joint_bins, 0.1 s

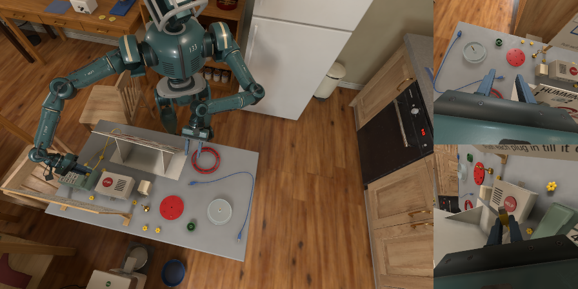R joints 79 74 -118 45 -18 76 -54, 425 -558 154, 31 63 -71, 14 -77 -62, 15. L joints 73 16 -74 101 -135 78 51, 527 -52 287, 56 -31 -76, -48 -87 0, 44. Torso joints 489. Base. Camera 955 -97 1151, -45 17 -88, 28 96 4

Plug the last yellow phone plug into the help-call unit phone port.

139 135 124 151 107 112 152 0 128 128 128 128 128 128 128 102 128 128 128 128
